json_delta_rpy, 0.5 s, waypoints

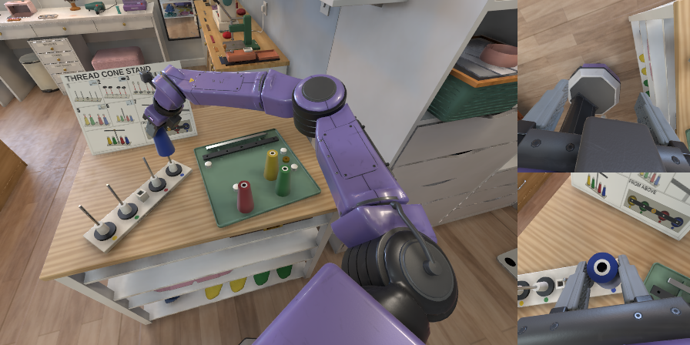R 741 -208 214, 58 19 -79, 31 -95 0, 40. L 427 278 228, 0 0 -100, 56 -83 0, 94. Base. Camera 109 -53 641, 50 -45 -74, -67 -74 0

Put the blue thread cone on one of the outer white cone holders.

{"right": {"position": {"x": -1.6, "y": -0.6, "z": -63.7}, "rotation": {"roll": 0.0, "pitch": -0.1, "yaw": 0.0}, "grip": 0.33}, "left": {"position": {"x": -0.1, "y": 0.1, "z": 0.0}}, "base": {"forward": -0.1, "left": 0.0, "turn_left": 0.0}}
